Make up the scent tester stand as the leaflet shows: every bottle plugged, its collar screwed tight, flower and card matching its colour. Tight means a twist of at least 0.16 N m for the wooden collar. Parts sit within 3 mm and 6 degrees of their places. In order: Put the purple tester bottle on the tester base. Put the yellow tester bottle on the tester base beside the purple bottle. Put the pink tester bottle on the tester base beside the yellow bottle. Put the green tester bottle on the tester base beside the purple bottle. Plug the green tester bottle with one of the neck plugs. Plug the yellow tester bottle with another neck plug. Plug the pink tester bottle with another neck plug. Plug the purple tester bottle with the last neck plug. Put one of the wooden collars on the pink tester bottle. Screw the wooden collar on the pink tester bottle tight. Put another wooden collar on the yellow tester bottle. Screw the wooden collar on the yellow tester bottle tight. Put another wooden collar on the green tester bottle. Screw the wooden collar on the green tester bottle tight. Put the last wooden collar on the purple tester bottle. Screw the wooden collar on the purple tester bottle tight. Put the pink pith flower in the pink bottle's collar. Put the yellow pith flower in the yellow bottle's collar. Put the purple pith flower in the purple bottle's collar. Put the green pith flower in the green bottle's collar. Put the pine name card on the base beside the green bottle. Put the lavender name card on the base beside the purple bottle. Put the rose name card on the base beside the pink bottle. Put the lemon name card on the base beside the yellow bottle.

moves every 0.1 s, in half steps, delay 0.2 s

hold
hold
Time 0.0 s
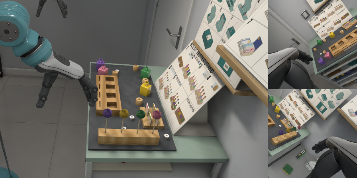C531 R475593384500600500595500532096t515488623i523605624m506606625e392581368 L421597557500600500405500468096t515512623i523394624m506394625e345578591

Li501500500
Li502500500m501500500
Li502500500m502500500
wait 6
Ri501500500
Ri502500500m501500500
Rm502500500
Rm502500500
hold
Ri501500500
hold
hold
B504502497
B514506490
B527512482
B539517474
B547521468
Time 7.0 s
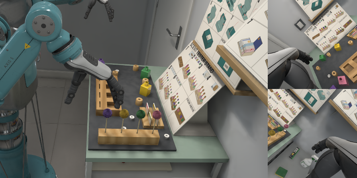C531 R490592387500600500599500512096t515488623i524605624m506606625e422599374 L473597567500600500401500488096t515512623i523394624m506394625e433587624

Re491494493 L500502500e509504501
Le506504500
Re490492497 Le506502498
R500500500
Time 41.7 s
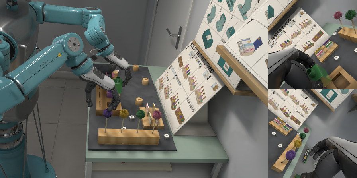C531 R493624429500600500600500497050t515515624i524579625m506580625e426598373 L504642495500600501400500492035t516479624i525429626m507429625e465599568

L494548490
L499526498
hold
hold
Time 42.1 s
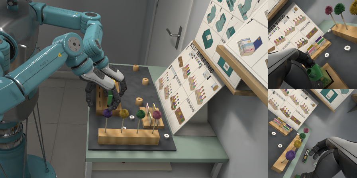C531 R493624429500600501600500497050t515515624i524579625m506580625e426598373 L501653490500600501401500488035t516479624i525429626m507429625e465603560

hold
L500502500500498500500
L503506501500496500500t505467488
L503510501
L500514500
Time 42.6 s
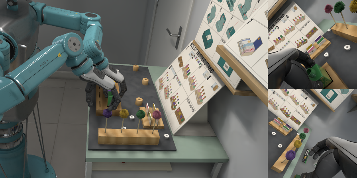C531 R493624429500600501600500497050t515515624i524579625m506580625e426598373 L501654490500600501401500487035t516479624i525429626m507429625e465604560

L498520501
L500524500
L500524500
L500518500
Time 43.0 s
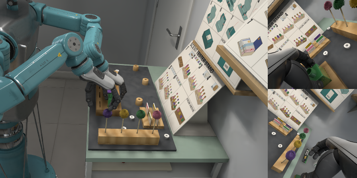C531 R493624429500600501600500497050t515515624i524579625m506580625e426598373 L501658491500600501401500487035t517479624i525429626m507429625e465605559

L500510500
hold
hold
Lt501482496i498510498m499508498
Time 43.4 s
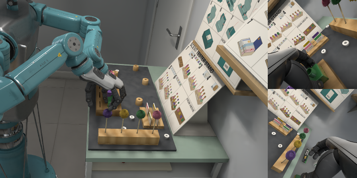C531 R493624429500600501600500497050t515515624i524579625m506580625e426598373 L502661490500600501401500487035t517479624i524429626m507429625e465608559

L500502500t501500500i500500501m500501500
Lt500501500i500499500m500499500
Lt500501500i500498500m500498500
Lt500501500m500498500
Lt500502500i500497500m500497500
Lt499507500i500493500m500493500
Lt499505500i500494499m500495500
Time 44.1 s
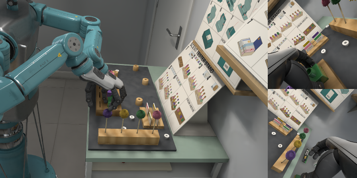C531 R493624429500600501600500497050t515515624i524579625m506580625e426598373 L502661490500600501401500487041t517482624i524426626m507426625e465608559

Lt499503500
Lt499500500
Lt499499500
Li500501500
Lm499500500
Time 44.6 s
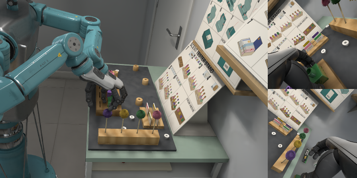C531 R493624429500600501600500497050t515515624i524579625m506580625e426598373 L502661490500600501401500487050t515486624i524420625m507421625e465608559

hold
L500490500
L500470500
L495456515
L488456535e502470538
L481460561
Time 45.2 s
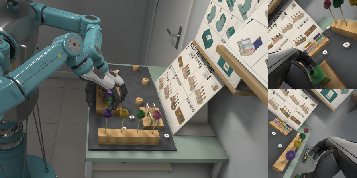C531 R493624429500600501600500497050t515515624i524579625m506580625e426598373 L501657491500600501401500487050t515486624i524421625m506421626e465606559

L474464581
L469466594
L468466599e483480597
L466466599e474478598
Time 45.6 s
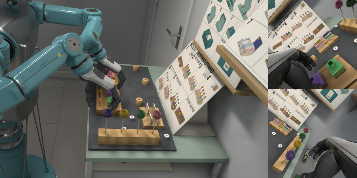C531 R493624429500600501600500497050t515515624i524579625m506580625e426598373 L497648505501600500401501487050t515486624i524421625m506421626e465601572

L468466599e466480599
L469464601501502502500
L467466601
L466466599
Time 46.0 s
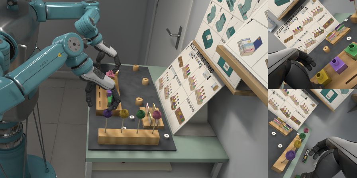C531 R493624429500600501600500497050t515515624i524579625m506580625e426598373 L490641526501600500401501487050t515486624i524421625m506421626e460597593

L468466599
L468464599e421486589
L468466599e412482582
L467466597
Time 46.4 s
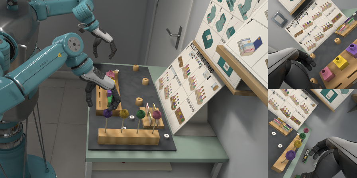C531 R493624429500600501600500497050t515515624i524579625m506580625e426598373 L484633548500600500401500488050t515486624i524421625m506421626e448595614

L469468594500502500500
L474472581
L481478559
L490486534
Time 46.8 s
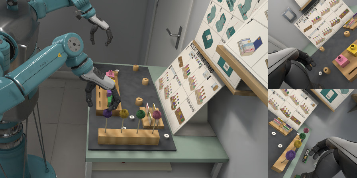C531 R493624429500600501600500497050t515515624i524579625m506580625e426598373 L477626568501600500401501489050t515486624i524421625m506421626e427593631

L497496514
L500500504
hold
hold
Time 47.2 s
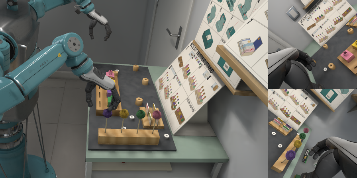C531 R493624429500600501600500497050t515515624i524579625m506580625e426598373 L475624575501600500401501489050t515486624i524421625m506421626e418594635

R510498515t500505500i500495500m500496500
R526498533500502500500
R543496554m500496500
R554496571t500503500i500499500m500499500e594500547
R557500579499502498500t501510498i499496499m500496499
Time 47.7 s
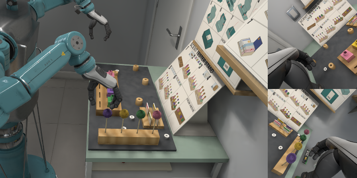C531 R495624432500600501600500496043t515518624i524576625m506577625e431599375 L475624575501600500401501489050t515486624i524421625m506421626e418594635

R557508579t500501500i500499500m500499500
R552528572t500506499i500496500m500496500
R546548561t499495501i500501501m500500501
R533568545
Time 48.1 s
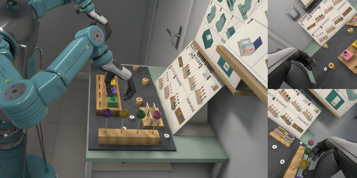C531 R507624448500600500600500495033t516524623i523572625m506573624e451599387 L475624575501600500401501489050t515486624i524421625m506421626e418593635

R523578530i500502500
R512584515500502500500
R504584505
R501584502e491530495
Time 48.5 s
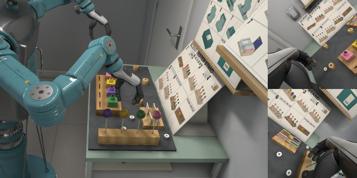C531 R515637458500600500600500495038t515520624i523573625m506573625e459605394 L475624575500600500401500489050t515486624i524421625m506421626e418593635

R498582501e491524495
R500566500e492524497
R500546500
R500524500
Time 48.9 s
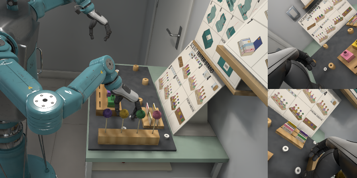C531 R516655459500600500600500494039t515520624i524573625m506573625e458612394 L475624575500600500401500489050t515486624i524421625m506421626e418594635

L500500500
hold
R500500500
R500502500t501503500i500498500m500497500
